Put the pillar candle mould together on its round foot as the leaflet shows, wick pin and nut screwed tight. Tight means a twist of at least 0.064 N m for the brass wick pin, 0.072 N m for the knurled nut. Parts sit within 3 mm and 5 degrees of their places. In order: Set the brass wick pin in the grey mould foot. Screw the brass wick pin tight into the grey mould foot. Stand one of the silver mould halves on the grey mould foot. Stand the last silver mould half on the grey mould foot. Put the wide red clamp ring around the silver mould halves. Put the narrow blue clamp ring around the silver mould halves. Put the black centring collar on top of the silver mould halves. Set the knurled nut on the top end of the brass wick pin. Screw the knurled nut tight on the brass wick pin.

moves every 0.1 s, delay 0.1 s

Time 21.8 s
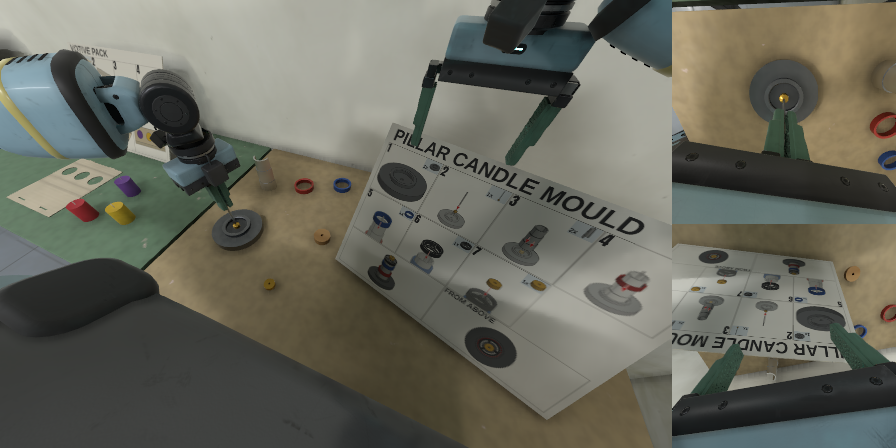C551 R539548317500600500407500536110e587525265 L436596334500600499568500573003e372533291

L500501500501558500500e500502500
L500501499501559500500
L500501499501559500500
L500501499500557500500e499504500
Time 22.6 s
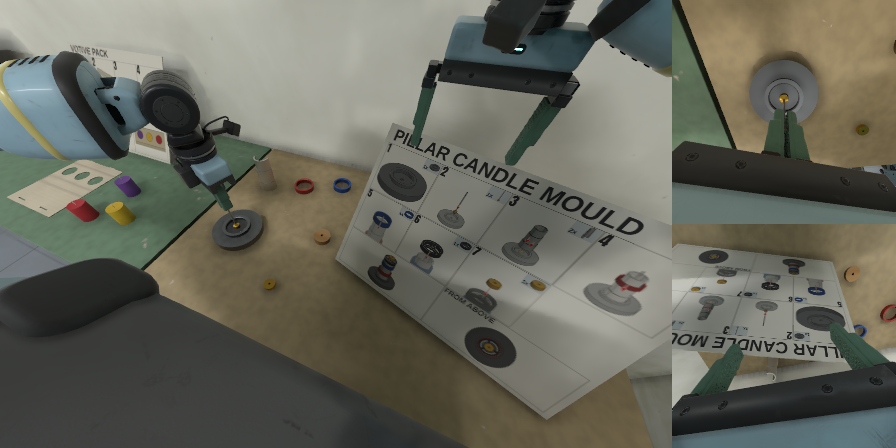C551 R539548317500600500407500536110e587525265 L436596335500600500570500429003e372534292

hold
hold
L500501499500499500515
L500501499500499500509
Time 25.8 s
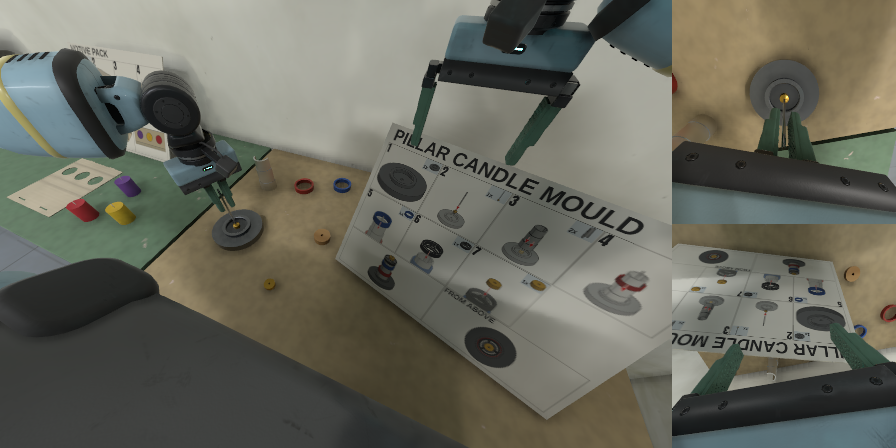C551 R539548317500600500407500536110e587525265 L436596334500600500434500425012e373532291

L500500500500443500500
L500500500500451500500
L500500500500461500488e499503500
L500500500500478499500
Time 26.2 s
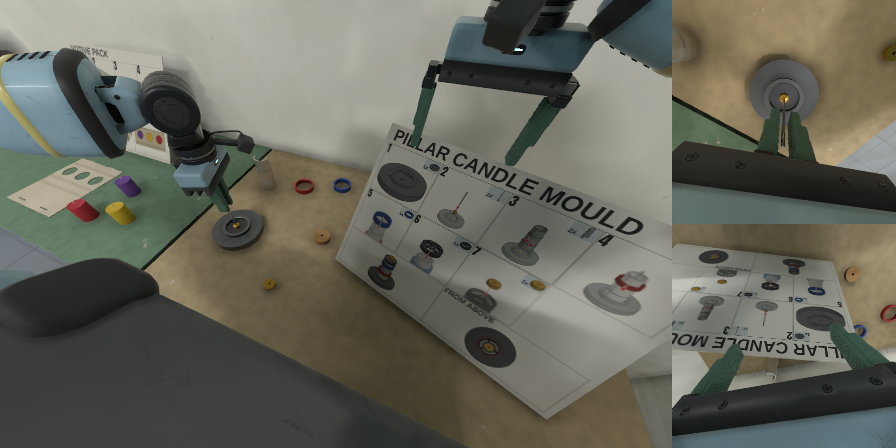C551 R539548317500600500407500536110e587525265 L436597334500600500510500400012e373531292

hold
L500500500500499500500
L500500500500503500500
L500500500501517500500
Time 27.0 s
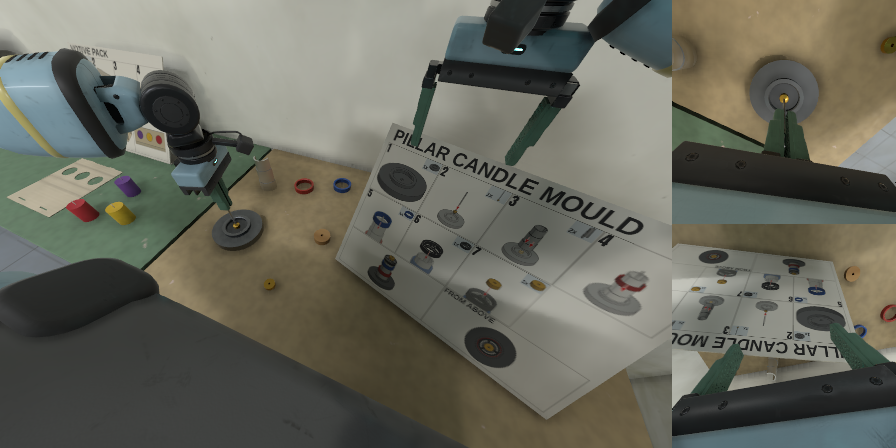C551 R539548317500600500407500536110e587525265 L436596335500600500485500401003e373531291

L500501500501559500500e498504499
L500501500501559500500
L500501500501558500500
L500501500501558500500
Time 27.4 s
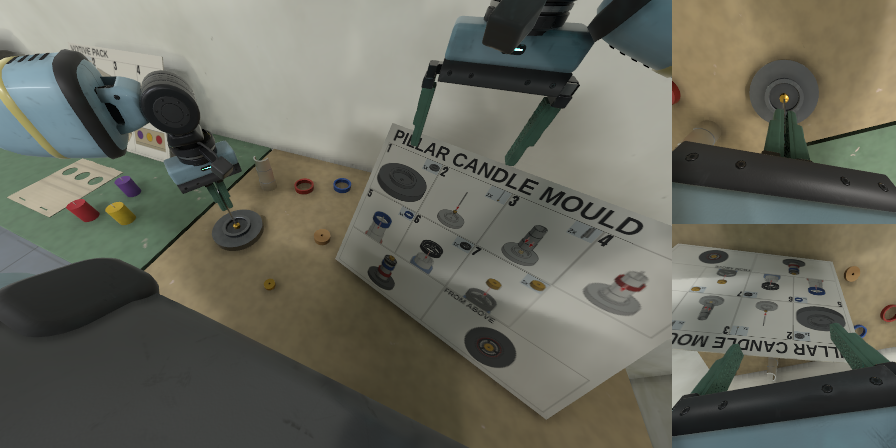C551 R539548317500600500407500536110e587525265 L436597335500600499414500448003e373532292

L500501500501559500500
L500501500501559500500e498504499
L500501500501559500500
L500501500501559500500
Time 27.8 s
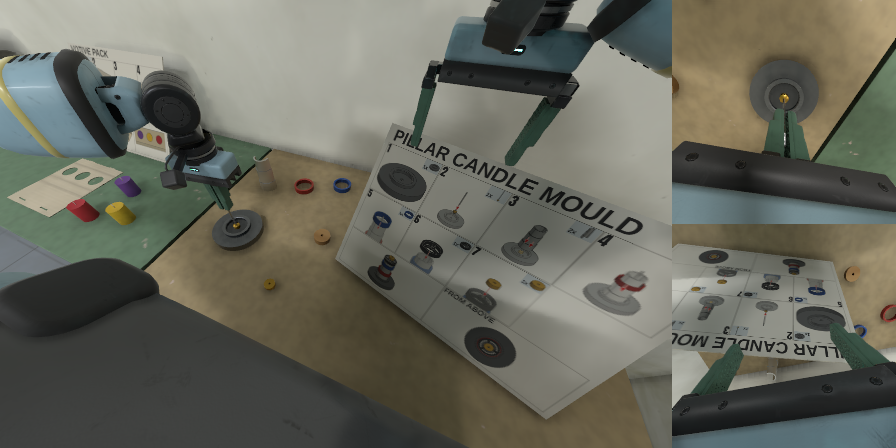C551 R539548317500600500407500536110e587525265 L436597335500600499406500533003e373532292

L500501500501558500500
L500501500501558500500e500502500
L500501500501559500500
L500501500501559500500
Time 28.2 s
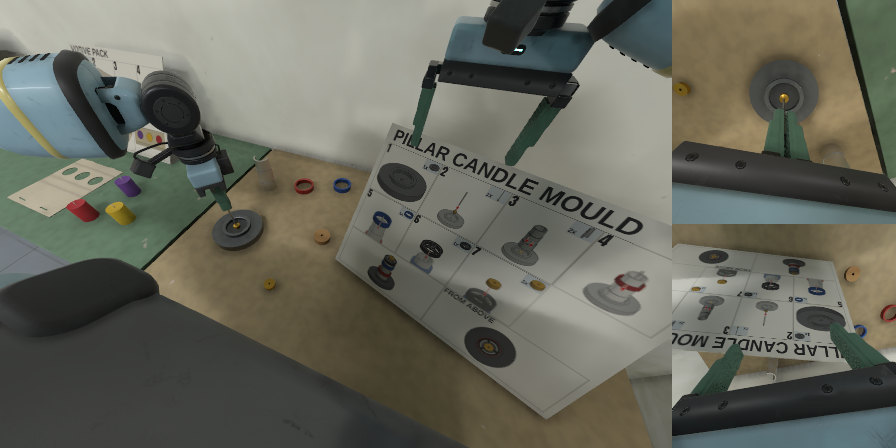C551 R539548317500600500407500536110e587525265 L436597335500600499465501594003e373532292

L500501500501559500500e498504499
L500501500501559500500
L500501500501558500500
L500501500501558500500
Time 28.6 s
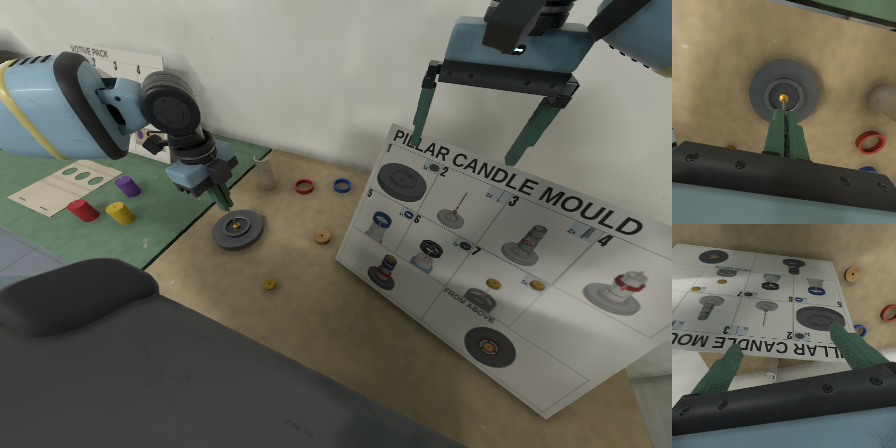C551 R539548317500600500407500536110e587525265 L436597335500600499550500587003e372533292

L500501500501559500500
L500501500501559500500e500503500
L500501500501559500500
L500501500501559500500
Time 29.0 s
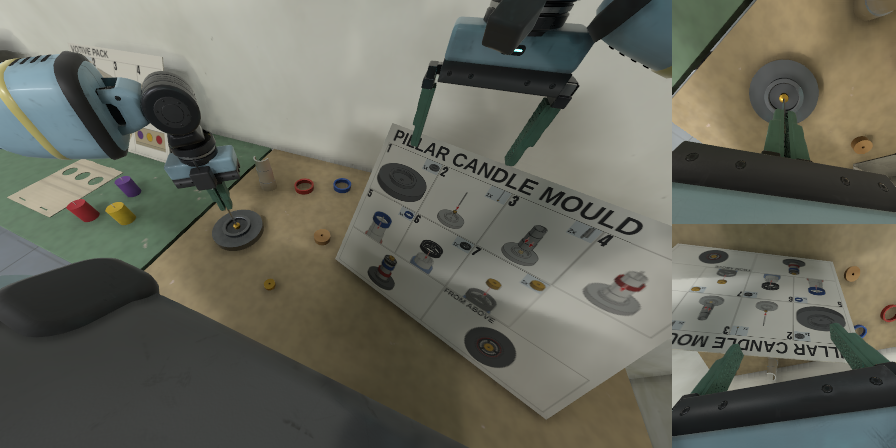C551 R539548317500600500407500536110e587525265 L436597335500600499599500517003e373533292

L500501500501557500500
L500501500501549500500e498504499
L500500500501539500500
L500500500501522500500
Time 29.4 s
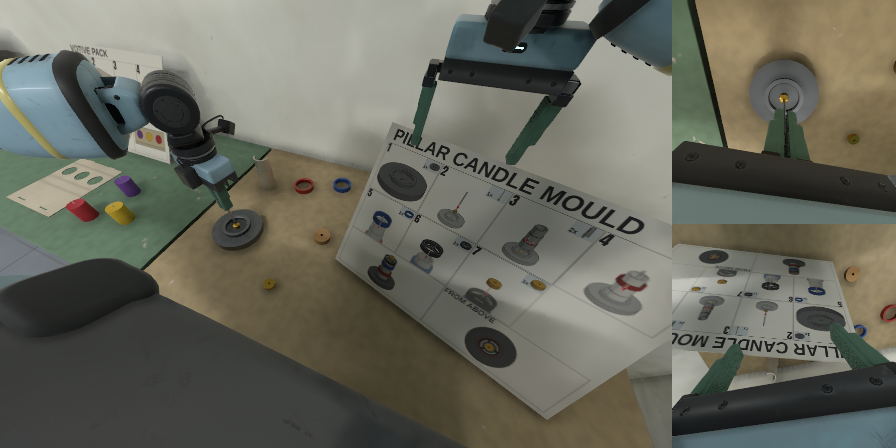C551 R539547317500600500407500536110e587525265 L436596334500600499580500439003e372533292

hold
L500500500501501500500
hold
L500500500500500500518
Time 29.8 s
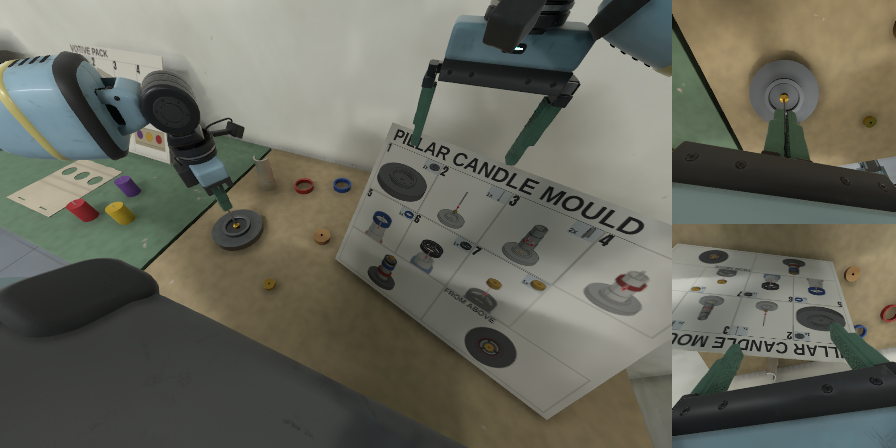C551 R539548317500600500407500536110e587525265 L436597334500600500566500425003e372534292

hold
L500500500501500500500
hold
L500500500500497500500
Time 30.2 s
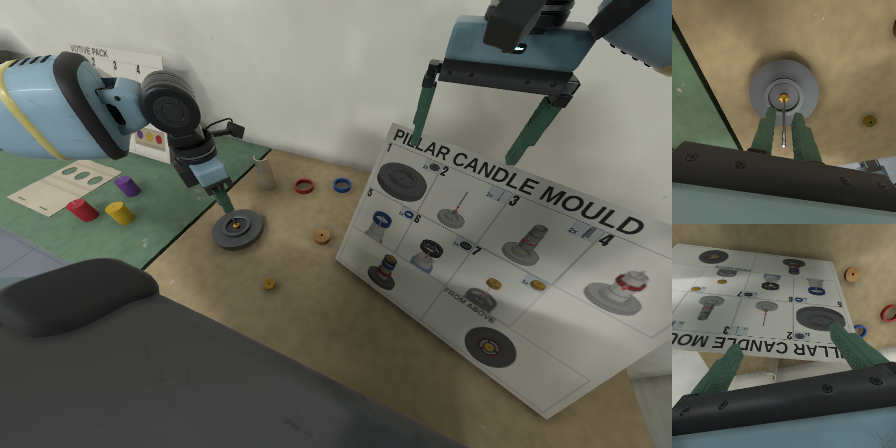C551 R539548317500600500407500536110e587525265 L436597334500600500566500425021e372534292

L500500500500484499500
L500500500500469499500
L500500500500456500500
L500500500500449500500
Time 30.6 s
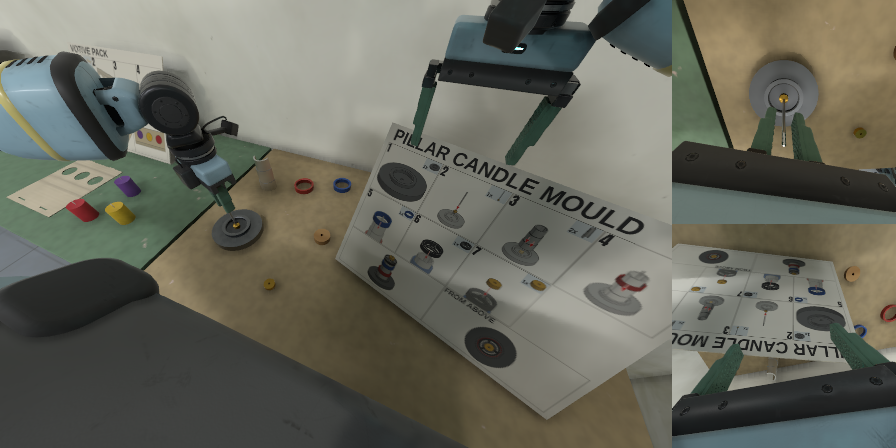C551 R539548317500600500407500536110e587525265 L436597334501600500582499443021e372534291

L500500500500446499500e500502500
L500500500500446499500
L499501500504448501500
L500500501508449503500
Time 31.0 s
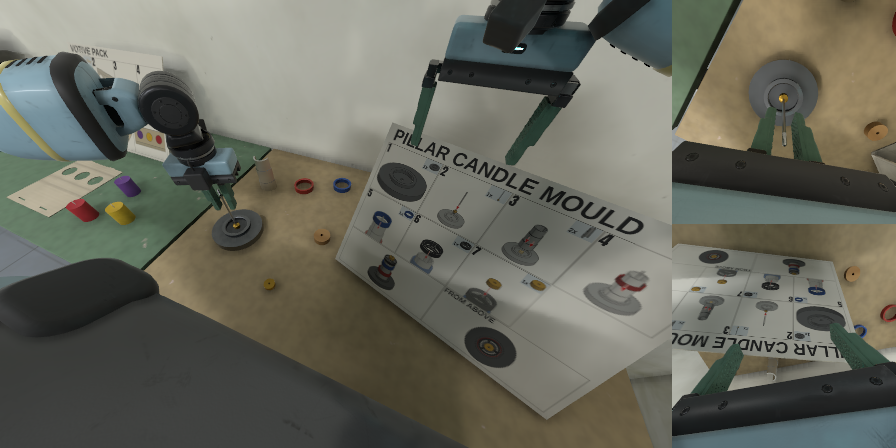C551 R539548317500600500407500536110e587525265 L436597334501600500598499517021e372534291

L500499501509451506500e507496507
L499500500509453509500
L498500500508453511500
L498499500507451513500
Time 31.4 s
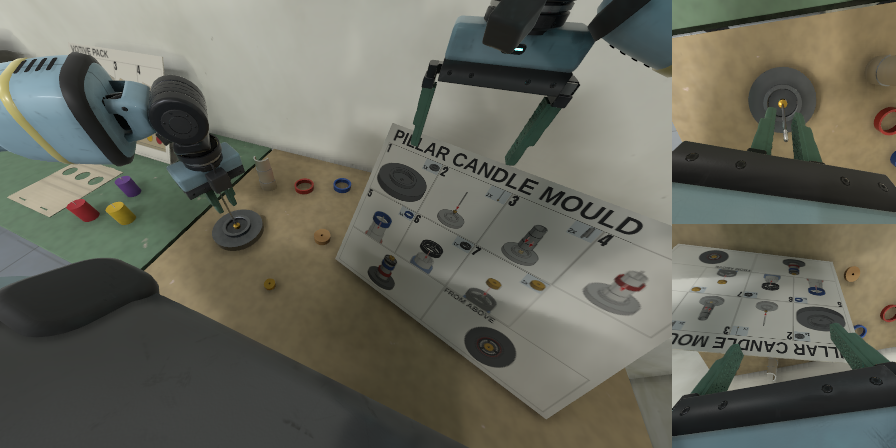C551 R539548317501600500407500536110e587525265 L436597335487599509561501579021e375532294

L499500500505452514500
L499505499502458513500e531491521
L500511499500469510500e524500517
L500521499500484505500e514506511
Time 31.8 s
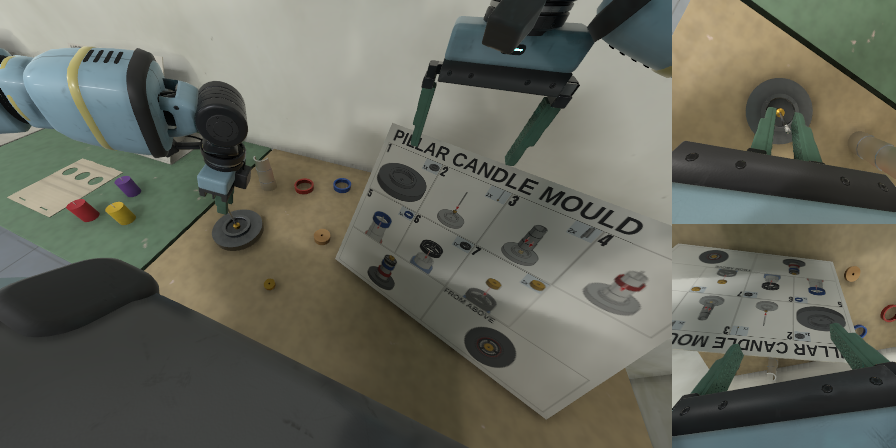C551 R539548317500600500407500536110e587525265 L435597334464593499497500600021e387525303

L500528500e507509507
L500529500e503511505
L500524500
L500517500
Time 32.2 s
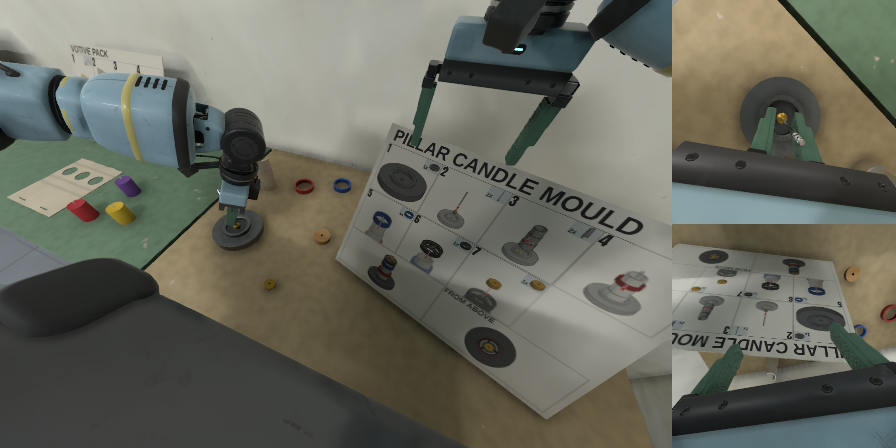C551 R539548317501600500407500536110e587525265 L435608334460591493483500599021e392529308

L500509500500500500486
hold
L500501500
hold
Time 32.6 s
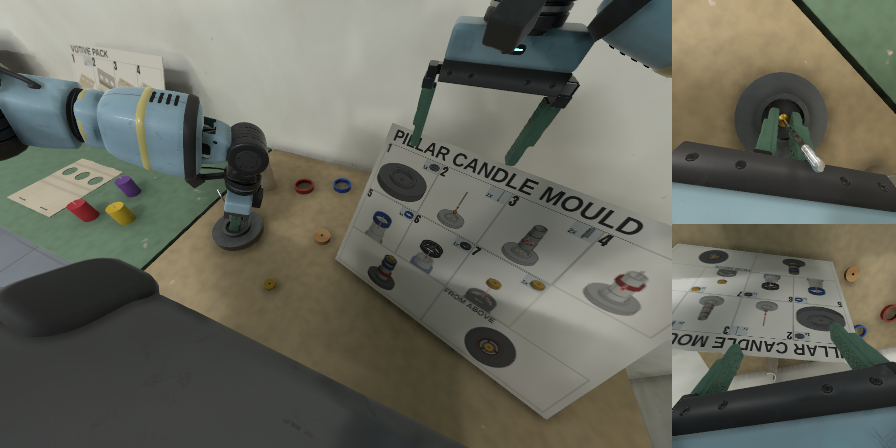C551 R539548317500600500407500536110e587525265 L435613334460591493483500599014e393531308

L500501500500505500500
L500501501500516500500
L500501501500528500500
L500501502500536500500
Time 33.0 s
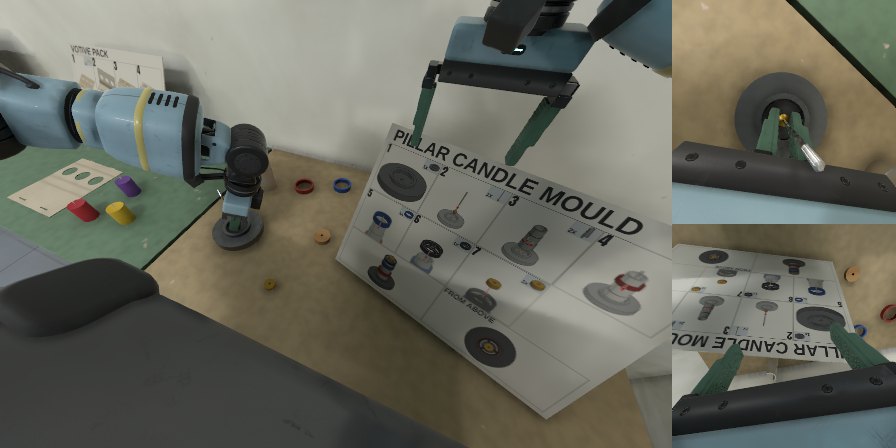C551 R539548317500600500407500536110e587525265 L435613334459591497493500600013e393530308

L500501502500540500500e485503491
L500501502500542500500
L501501502500542500500
L501501502500542500500
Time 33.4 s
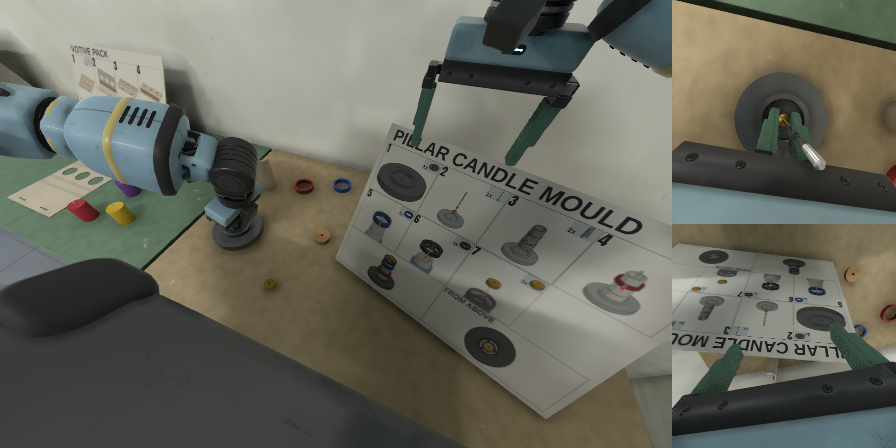C551 R539548317500600500407500536110e587525265 L435613335465591520549499587013e387530304

L501501502500542500500
L501501502500542501500e470513476
L501501501500542501500
L501501501500542501500
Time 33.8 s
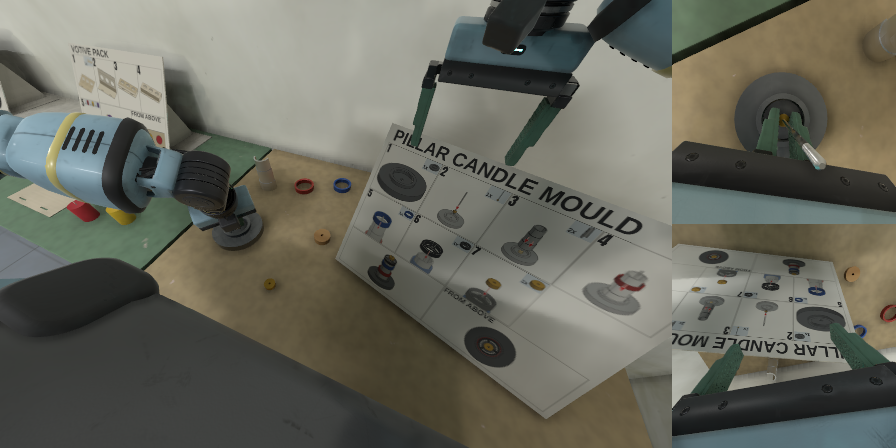C551 R539548317500600500407500536110e587525265 L435613336484591537591499541013e376534295

L501501501500541501500
L501501501500540501500
L501501500500538500500
L501501500500532500500
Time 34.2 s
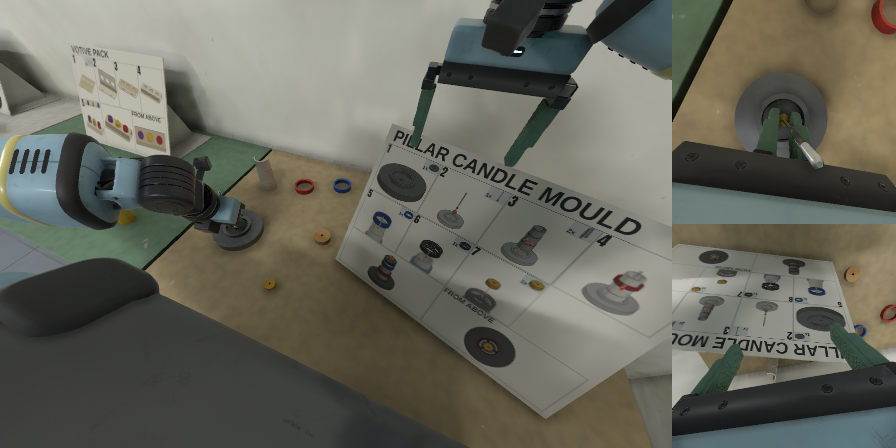C551 R539548317500600500407500536110e587525265 L436613336508591540598500481013e364542282

L501501500500527501500
L501501500500519501500
L500501500500512500500
L500501500500509500500
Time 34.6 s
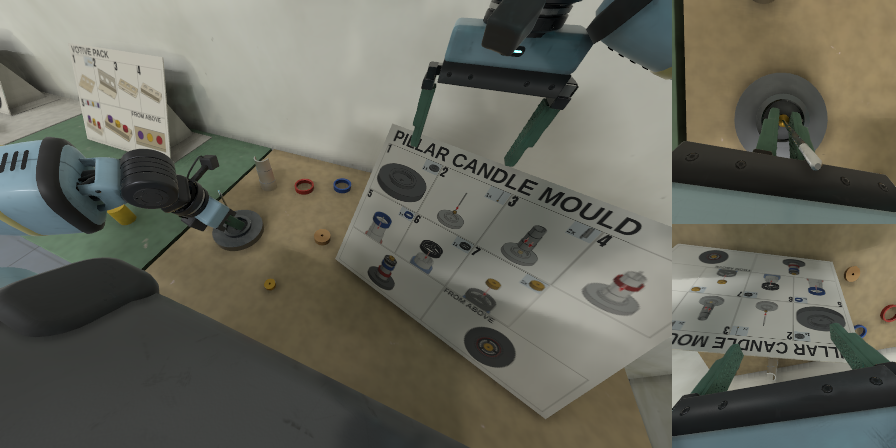C551 R539548317500600500407500536110e587525265 L437613335523591534583499444014e361547276

L500501500500508500500
hold
L500501500500502501500
hold
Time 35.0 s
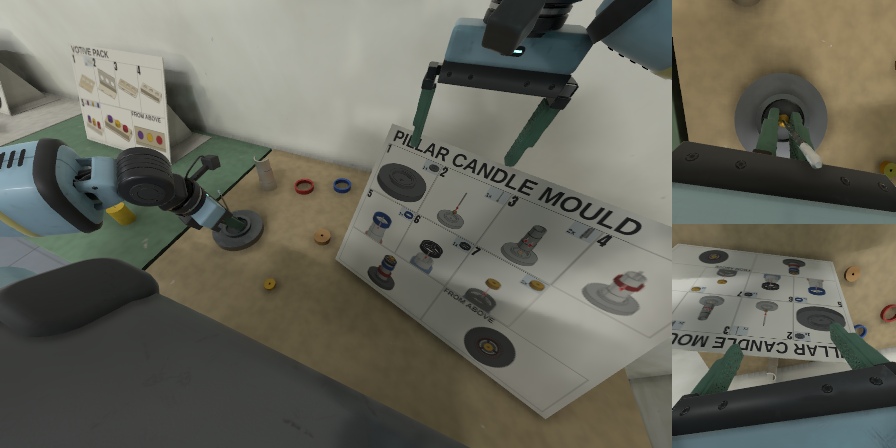C551 R539548317500600500407500536110e587525265 L437613335527591531577499436014e360548275

hold
L500501500500500500514
L500500500500500500507
hold
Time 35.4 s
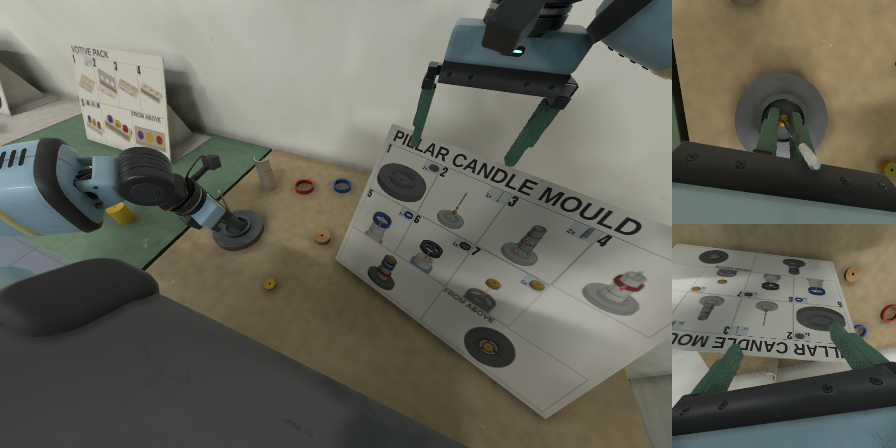C551 R539548317500600500407500536110e587525265 L437613335527591531576500435015e360548275

hold
hold
hold
L496490497
L493479493500500500537
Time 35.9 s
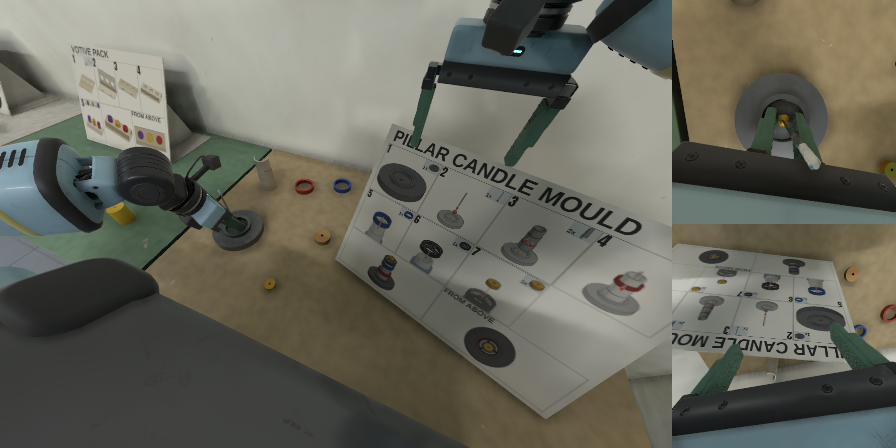C551 R539548317500600500407500536110e587525265 L437613335527591531576500435021e360548275

L490468490
L486462490499499501500
L478457496496496503500
L472454505494492505500
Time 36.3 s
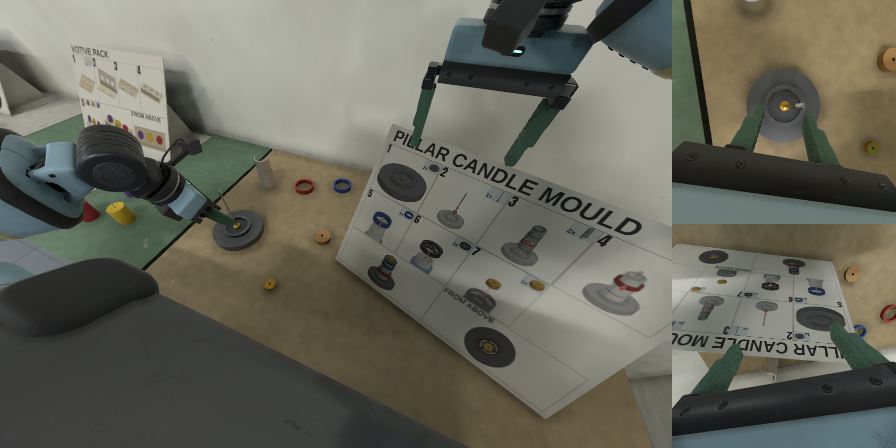C551 R539548317500600500407500536110e587525265 L432600332526591531577500436055e358555268

L476457522491490506500
L485464538490488507500
L500478551490488507500e527442546
L513493557491489506500
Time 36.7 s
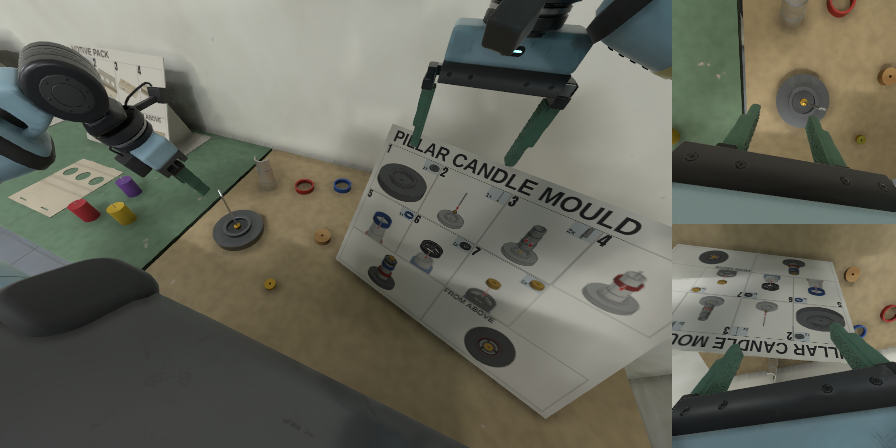C551 R539548317501600500407500536110e587525265 L423583340515596523585499447058e360544275

L523504558491490505500
L527508555491490505500
L534516544491490504500
L539520534492491504500
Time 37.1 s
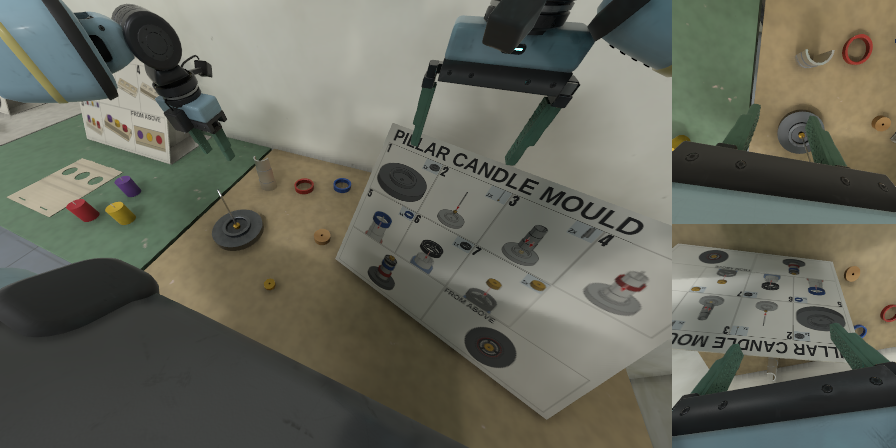C551 R539548317501600500407501536110e587525265 L430582364505599509592499461058e381524298

L533518523495493503500
L522513514497496501500
L510507506499498500500
hold
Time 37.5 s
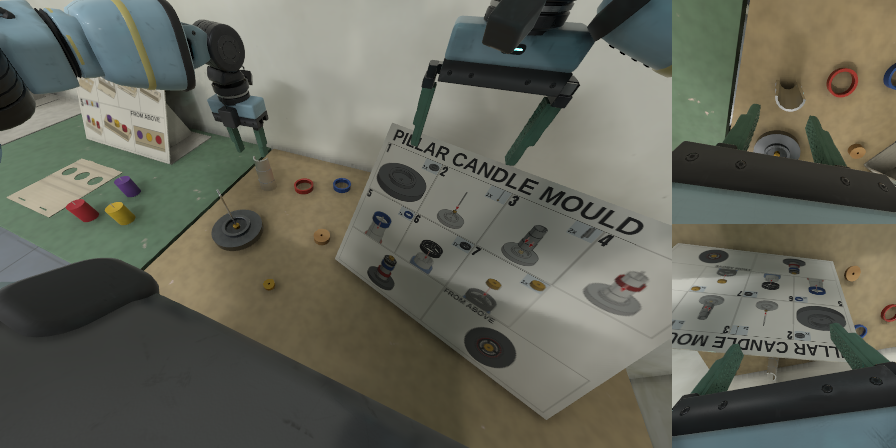C551 R539548317500600500407500536110e587525265 L443589375500600500596500471058e402522311

hold
hold
L500507501500498500500
L500513501500497500500
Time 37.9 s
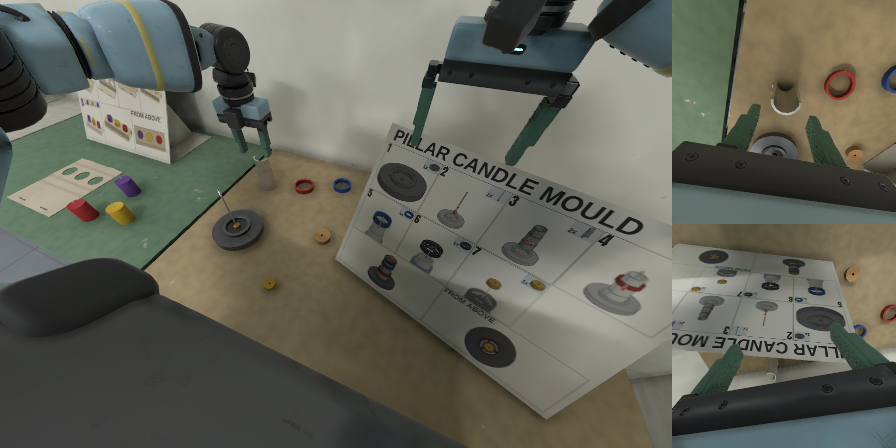C551 R539548317500600500407500536110e587525265 L444590376500600500596500472058e403523311

L500518501500496500500
L500520501500495500500
L501517501500496500500
L501512501500497500474
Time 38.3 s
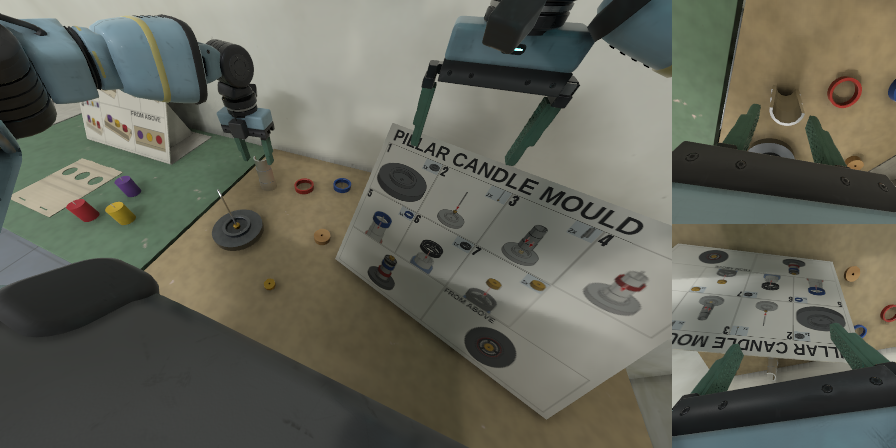C551 R539548317500600500407500536110e587525265 L444597376500600500597500477058e404525312

L500507500
L500504500
hold
hold
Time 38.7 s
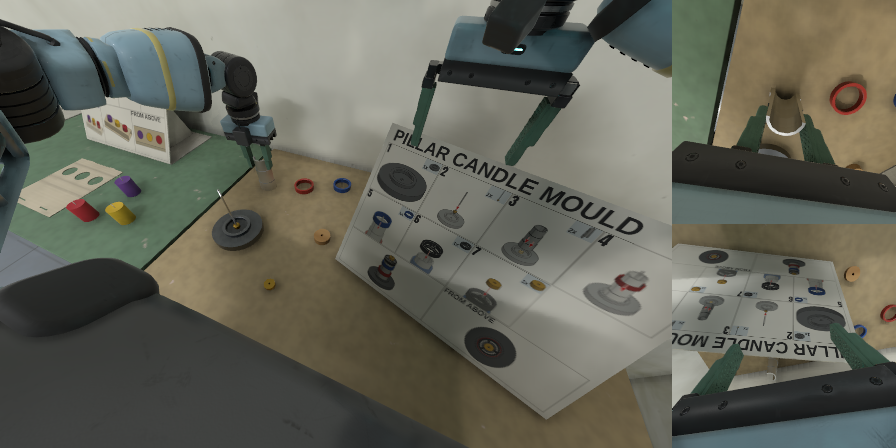C551 R539548317500600500407500536110e587525265 L444600376500600500598500480040e404527313

hold
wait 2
L500491499500498500500
L499482498500492500500
L499482494500476500500
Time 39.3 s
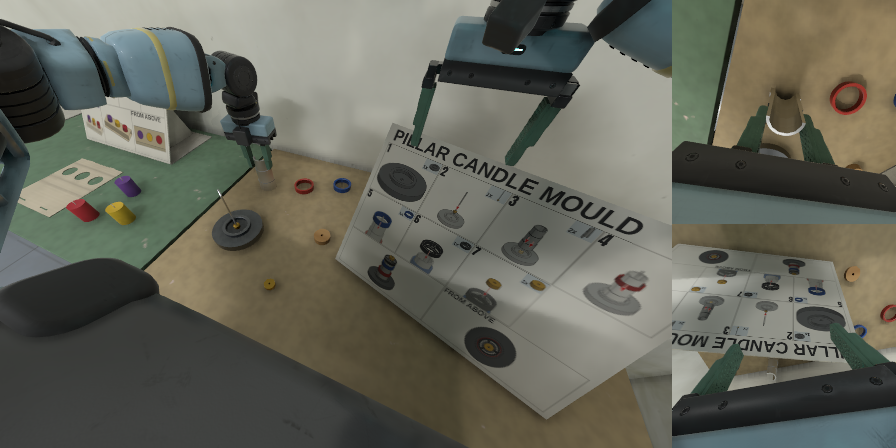C551 R539548317500600500407500536110e587525265 L444599376500600500598500481040e404526313

L499489490500461500500
L498493488500453500500
L498494488500451499500
L499494488499451499500
